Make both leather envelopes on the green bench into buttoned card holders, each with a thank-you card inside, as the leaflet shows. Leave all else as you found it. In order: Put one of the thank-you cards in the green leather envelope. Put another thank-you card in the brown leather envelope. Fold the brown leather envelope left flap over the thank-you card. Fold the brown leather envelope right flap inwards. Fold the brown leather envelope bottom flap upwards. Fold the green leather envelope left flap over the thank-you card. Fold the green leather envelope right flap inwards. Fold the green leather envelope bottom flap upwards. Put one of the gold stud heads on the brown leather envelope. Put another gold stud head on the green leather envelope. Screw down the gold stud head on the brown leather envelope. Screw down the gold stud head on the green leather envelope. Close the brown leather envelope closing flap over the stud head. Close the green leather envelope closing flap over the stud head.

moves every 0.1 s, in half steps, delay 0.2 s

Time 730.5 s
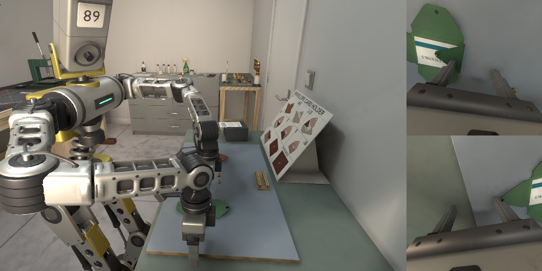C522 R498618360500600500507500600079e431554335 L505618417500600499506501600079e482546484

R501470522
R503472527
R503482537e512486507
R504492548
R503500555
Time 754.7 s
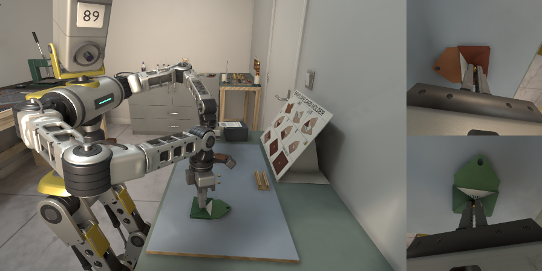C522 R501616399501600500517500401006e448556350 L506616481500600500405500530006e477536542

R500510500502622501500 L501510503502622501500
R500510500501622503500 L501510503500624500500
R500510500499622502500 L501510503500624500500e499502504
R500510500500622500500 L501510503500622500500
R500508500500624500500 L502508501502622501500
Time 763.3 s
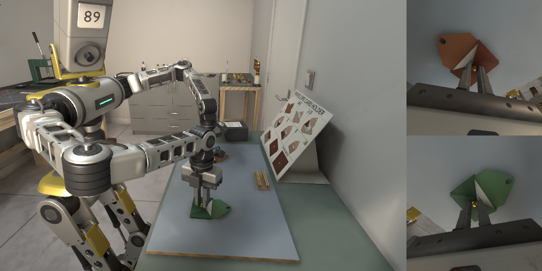C522 R501616399500600500593500464015e448556349 L506616481500600500425500433014e477534541

R500500500500378500500 L500500500502378501500
R500502500500378500500 L500500500502378501500e501488492
R500502500500378500500 L500500500500378500500
R500500500498378499500 L500500500500378500500
R500500500498378499500 L500500500500378500500
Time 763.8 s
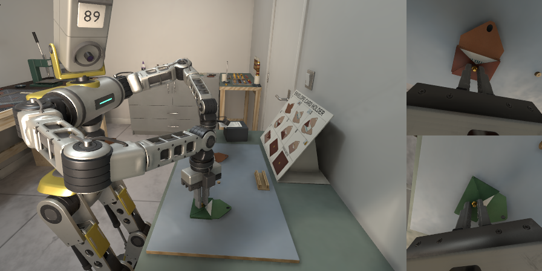C522 R501616399500600500573500569015e448554349 L506616481500600500528500404014e477532540

R500500500500386500497 L500500500500386500497e501488492
R500500500500428500500 L500500500500428500500
R500500500500474500497 L500500500500474500497
R500500500
R500500500500500500497 L500500500500500500497
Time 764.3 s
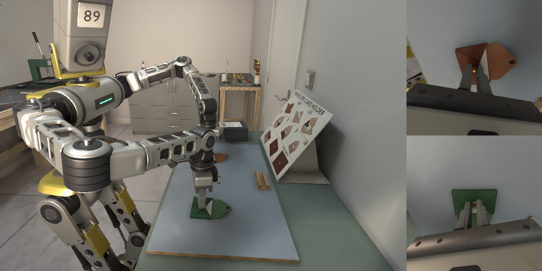C522 R501616399500600500484500599012e448554349 L506616481500600500595500469011e477529539

hold
R500500500500508500500 L500502500500508500500
R500508500500550500500 L500508500500550500500
R500514500500596500500 L500516500500596500500
R500516500500618500500 L500516500500618500500
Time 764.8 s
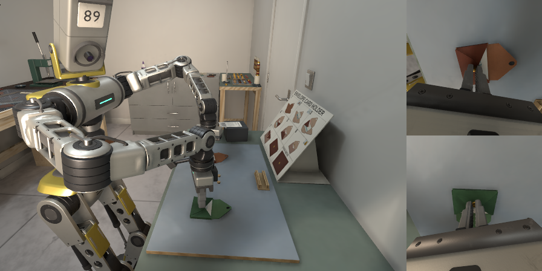C522 R501616399501600500484500599007e448554349 L506616481500600500595500469007e477529539

R500516500501622503500 L500516500500622500500e502512501
R500516500501624503500e503504503 L499514502502624501500
R500514500501624503500 L499512502502624501500
R500512500500624500500 L499514502501624503500
R501512498500624500500 L499512502501624503500
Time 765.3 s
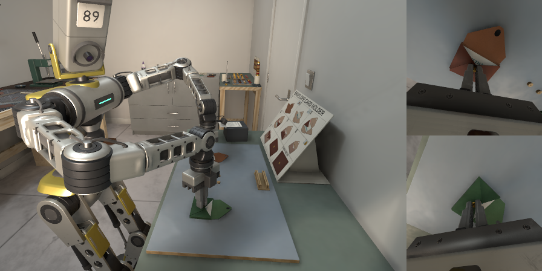C522 R501616399501600500574500567007e448555350 L506616481501600500526500403007e477532540

R501512498502622501500 L499512502499624502500e501510503
R501512498502622501500 L500512500499624502500e501508503
R499512497499624502500 L500512500500624500500e501510503
R498512499499624502500 L499512502500624500500e501512503
R498512499499624502500 L499512502500624500500e502514501
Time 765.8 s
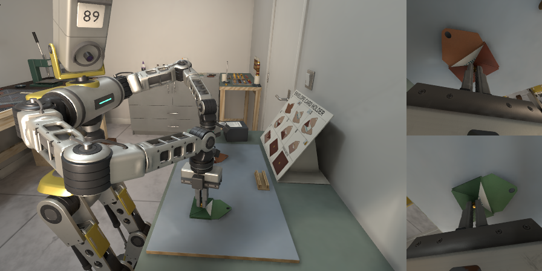C522 R501616399501600500593499462007e448556350 L506616481500600500424500435007e477534541

R498512499500624500500 L499512502502624501500e502512501
R498512499500624500500 L500512500501624503500e502512501
R498512499501622503500 L500512500501624503500e503512499
R498512499501622503500 L500512500500624500500e502512501
R498512499499624502500 L499512502500624500500e502512501
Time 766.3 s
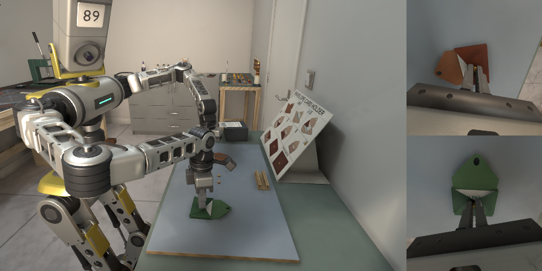C522 R501616399501600500505500400007e448557350 L506616481500600500409500540006e477536542

R498512499499624502500 L499512502499624502500e499506504
R500512500500622500500 L499514502499624502500
R500512500500622500500 L500512500500624500500
R500512500501624503500 L502514501502624501500
R500512500501624503500 L502514501502624501500e503508497
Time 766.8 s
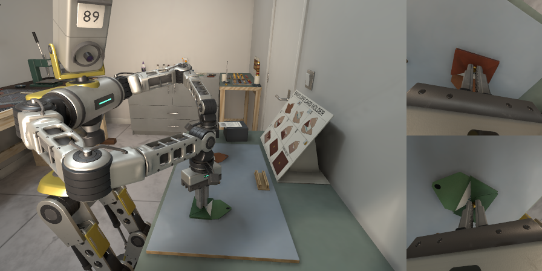C522 R501616399501600500413501451007e448559350 L506616481500600500497501600007e477538543

R499512502500616500500 L502512501500616500500e499502502
R499504502500574500500 L502504501499574502500
R500498500 L500498500499530502500
R500496500 L500496500
R500496500500502500500
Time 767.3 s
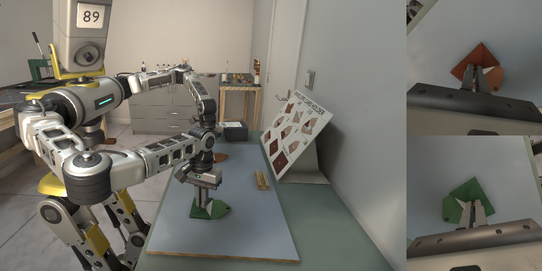C522 R501616399501600500411501546007e447561350 L506616481500600500581500559007e477538543

hold
hold
R500500500500500500508 L500502500500500500508
hold
L500500500
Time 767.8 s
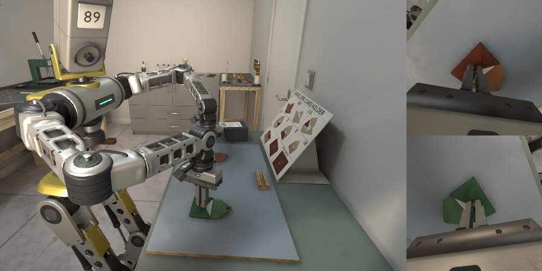C522 R501616399500600500412500548007e448561350 L506616481500600500583500556007e477538543

hold
R500500500500494500500 L501498498500494500500
R500490500500466500500 L500490500500466500500
R500478500500438500500 L500480500500442500500
R501474503500430500500 L502478501500452500500
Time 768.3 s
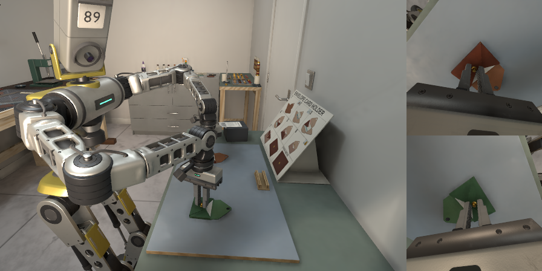C522 R501616399500600500411500546015e448561350 L506616481500600500582500558015e477538543

R499476508500432500500 L502484501500476500500
R501480522500418500500 L504488501500488500500
R500484534500402500500e518486520 L503488503500490500500
R501492543500392500500e523484525 L509490505500490500500
R502498546500388500500 L512492507500490500500
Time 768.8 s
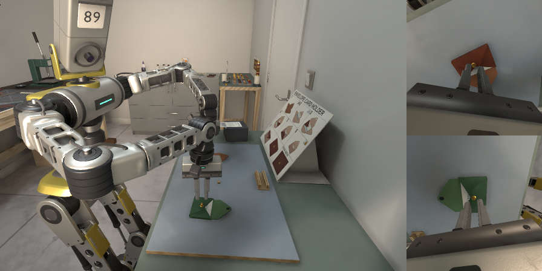C522 R501610401500600500401500485015e449558351 L507611481500600500559500581015e476536544

R500502547500388500500 L514494507500488500500
R500500547500388500540 L518496509500486500540
R500500547500388500540 L521498512500482500540
R502500546500390500540 L523500513500480500540
R502502546500390500540 L527502514500478500537
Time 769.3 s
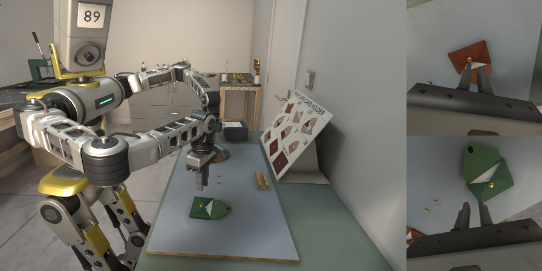C522 R501609413500600500461500408035e454555358 L510609483500600500549500587023e476535544

R500502547500388500540 L531502515500478500500
R500502547500388500522 L532502516500476500500
R501500545500388500500 L534502519500474500500
R501500545500388500500 L534502519500472500500
R502502546501388498500 L532502518501474498500
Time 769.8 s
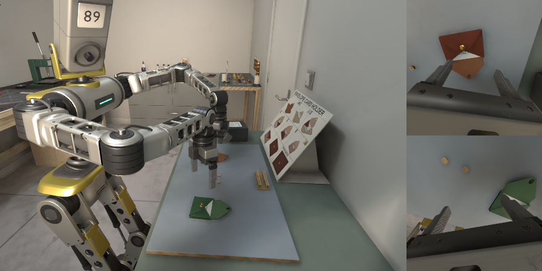C522 R501609425500600500559500419109e460555367 L517609487500600500531500595090e476537544

R502502548503388499500 L531502515501476498500
R500500547500388500500 L529502515502476501500
R501500545500388500500 L527502514500478500500e506498489
R501502545500390500500 L525504513500482500500
R501502545500390500500 L521504512500486500500
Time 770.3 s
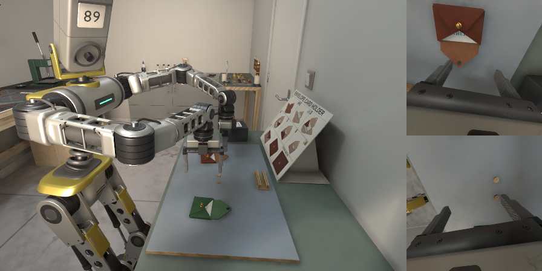C522 R501609438500600500600500509109e464554376 L526610492500600500507500600090e477538542

R502500548500388500500 L516508510500490500500
R502500548500388500500 L512508507500494500500
R500502547500392500500 L509510505
R499504549500410500500 L506510502
R501506549500434500500 L504508501
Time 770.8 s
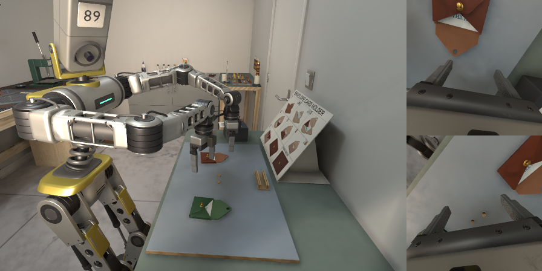C522 R502609450500600500543500590109e466553387 L531611494499600500495500600090e478538540

R500512540500466500500 L502506501
R499516525500488500500
R500512511 L500502500
R501504503
hold
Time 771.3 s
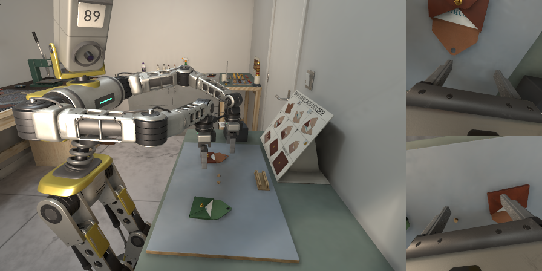C522 R502612461500600500494500600109e467554398 L532613495499600500495500600090e479540540

hold
R498512499501502498500 L500512500
R496524499 L498524499
R496528499502502501500 L496526499
R498522499 L496520501501502498500
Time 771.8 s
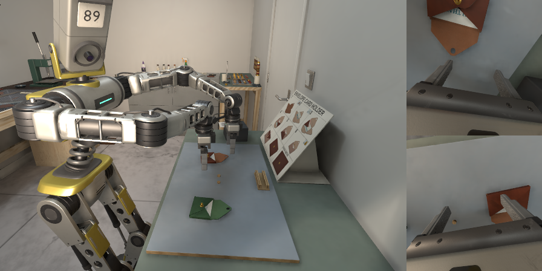C522 R501614461501600500495500600109e467554398 L532615495500600500495500600090e479540539

R500512500 L494512500
L491506501
L492496499
L492488499499500502500
L489480500
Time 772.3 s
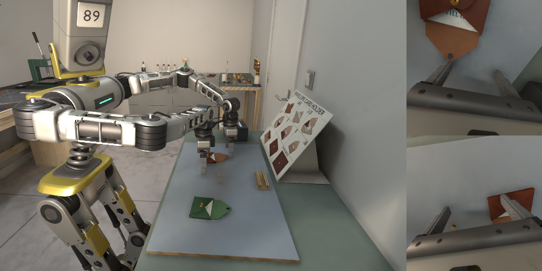C522 R501617462500600502495498600109e467557397 L531618495501600500495500600090e479542540

L485474499
L481474499
L475476499
L464480500
L454486502
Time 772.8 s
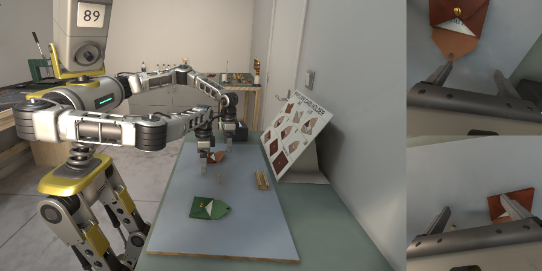C522 R501617462500600502495498600109e467557397 L528612495501600500495500600090e477539543

L452492504
L453496506e484486522
L457502508
L459508506
L464516506
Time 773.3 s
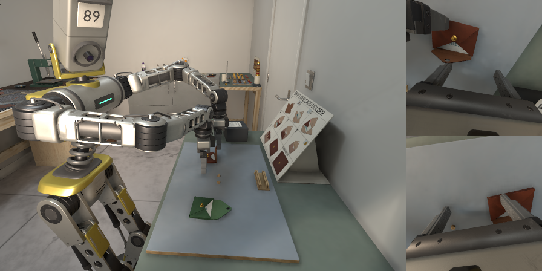C522 R501617462500600502495498600109e467557397 L516609495500600500495500600090e473536549

L470522506
L479524505
L487524502
L496524501
L500522500
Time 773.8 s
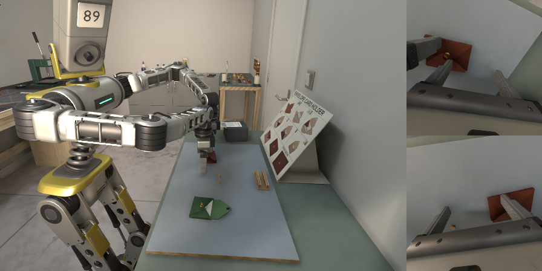C522 R501617462500600502495498600109e467557397 L508614497500600500495500600090e469537554

L502514501
hold
hold
R500490500 L502496501
R501474498 L502482501
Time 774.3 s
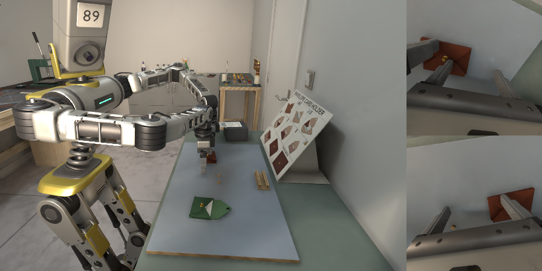C522 R501617462500600502495498600109e467557397 L508616497501600499496501600090e469538554

R504460489498502499500 L500470500
R508460473 L499468497
R516472444498504499500 L499474485
R527488414500506500480 L496482464500502500500
R534498391500508500500 L491490433500506500500e531486452
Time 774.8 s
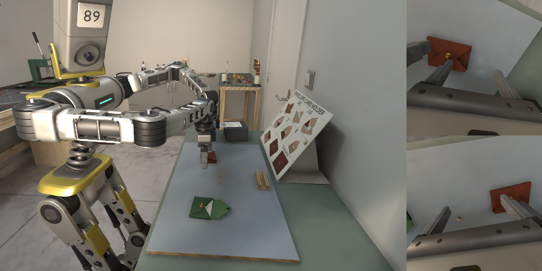C522 R502609458500600501496499600109e467553395 L508610496500600500495500600090e469536554

R537502381500508500500 L488496406500508500520e539484433
R536504377499508502500 L487500391500508500500
R536504377499508502500 L487502384500508500500
R536504377500508500500 L486502382500508500500
R538504378500508500500 L486502380500508500500
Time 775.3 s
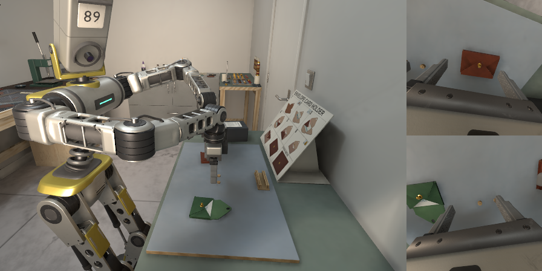C522 R511609428500600501504499600089e463552376 L505609474500600500501500600110e477533541

R538502378498508499500 L484502381500508500500e523504396
R538502380498508499500 L484502381498508499500e516506393
R532504388500508500500 L486502382498508499500e507510394
R529510404500506500500 L485504384498508499500e499514391
R519516437498504499500 L485504395500506500500
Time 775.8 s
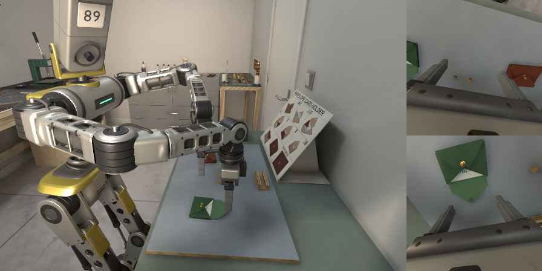C522 R521610395500600500511499599089e458552362 L501609442500600500508500600110e484534513

R509520469 L488506410500506500500
R503514491 L493512442
L496518471498502499500
R502500501 L500512489
hold
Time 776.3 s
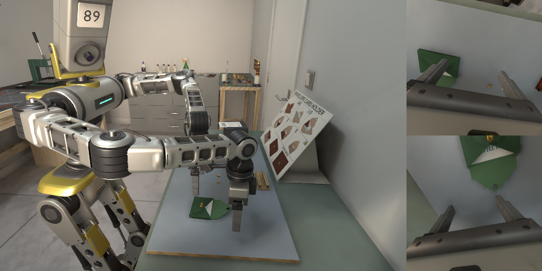C522 R525613383500600500513500599089e456554360 L498611420500600501513499599110e482539488

R500500500
hold
R500502500 L500502500
R498512499 L500512500
R498522499 L499524502
R498524499 L499526502
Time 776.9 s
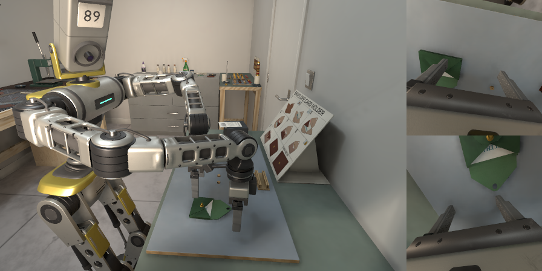C522 R525614383500600500514500599089e456554361 L498613419500600500513500599110e482540487

R497522501 L500520500
R493514502 L498512499
R489506500
R492494499
R491486501
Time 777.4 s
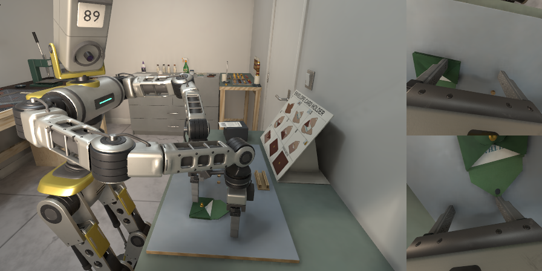C522 R524618383501600500514500599089e456556360 L498617419500600499513501599109e483542487

R489480502
R487476502501498503500
R482474502
R476476502
R465480502
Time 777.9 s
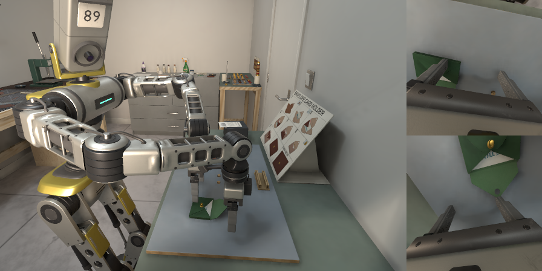C522 R522613383501600500514500599089e454554358 L498617419500600499514502599109e483542488

R454486502
R451492501
R454496498
R456502497
R458510498
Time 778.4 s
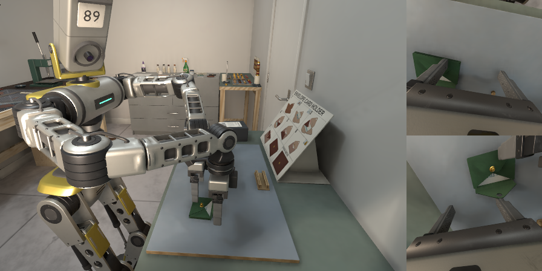C522 R511609384501600500514500599089e449552350 L498617419500600498514502599109e483543488

R463518497
R470522495
R480524497
R487522500
R494524500
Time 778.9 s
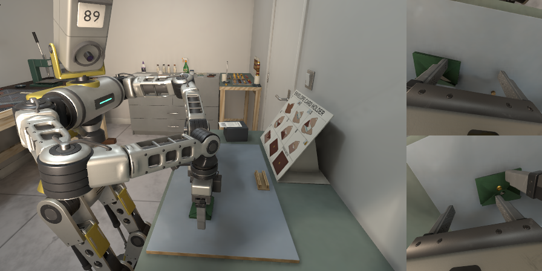C522 R502612383500600500514500599089e442553343 L497617419500600498514502599109e483543488

R498524499
hold
hold
R501496498 L500492500
R501482498 L500474500
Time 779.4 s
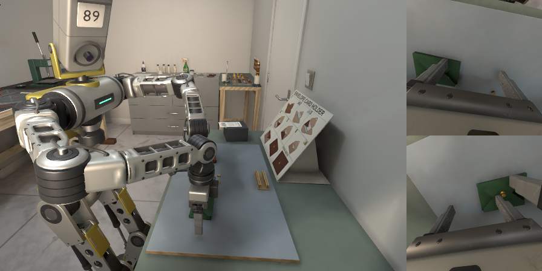C522 R501616383501600501513499599089e441555342 L497617419500600498513502599109e483543487

R502468501 L499456502
R499460502498498499520 L498446510503498499500
R494456504 L498446529
R487448506500496500500 L494448547500496500500
R476444514 L489452571
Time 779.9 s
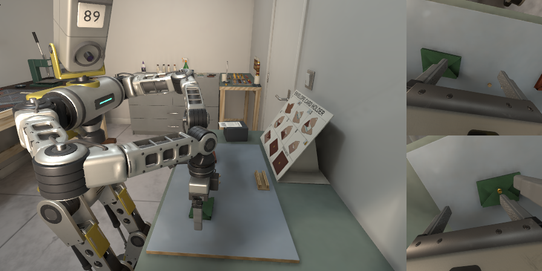C522 R500610383500600500513500599109e441553342 L497607420500600500513500599110e482538488

R467442520500496500500 L488456591500496500500e500456592
R462446522500496500500 L487458600500496500500
R462452522500496500500 L484458601501496503500
R466460517499496502500 L485462593501496503500
R474468514 L489468581500496500500
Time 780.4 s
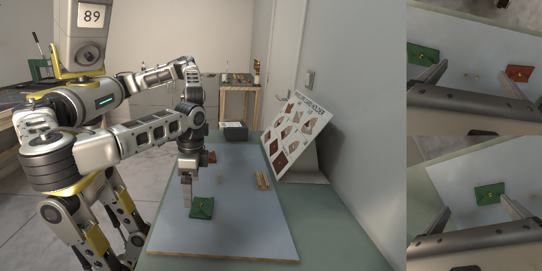C522 R493595388501600500509500600109e439547340 L494595442501600500509500600110e483527509

R483480511502498501500 L492478557
R489488507 L496486535
L499494515
L501498504
hold
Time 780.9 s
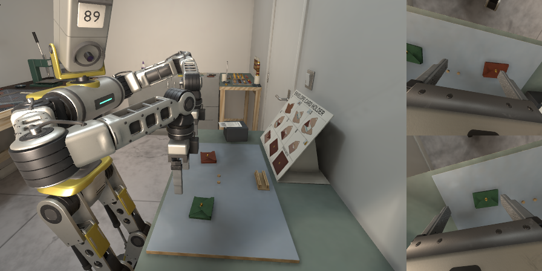C522 R487588391500600501507499600109e437544339 L492588458501600499507501600110e479524528

hold
hold
hold
hold
hold
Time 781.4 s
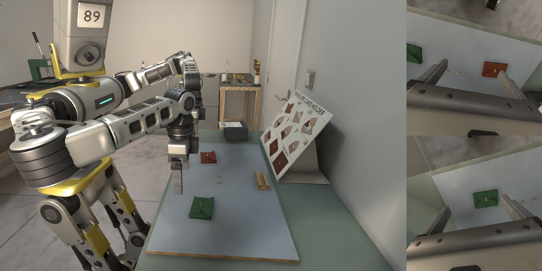C522 R487588391500600501507499600109e437544339 L492588458501600500507500600110e479524529

hold
hold
hold
hold
hold
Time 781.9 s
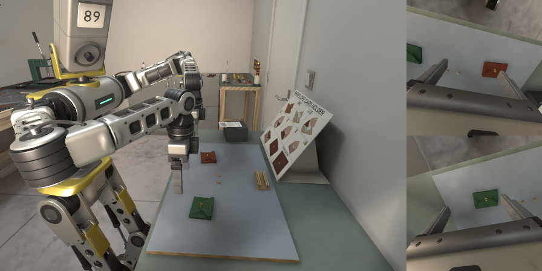C522 R487588391500600501507499600109e437544339 L492588458501600500507500600110e479524529

done
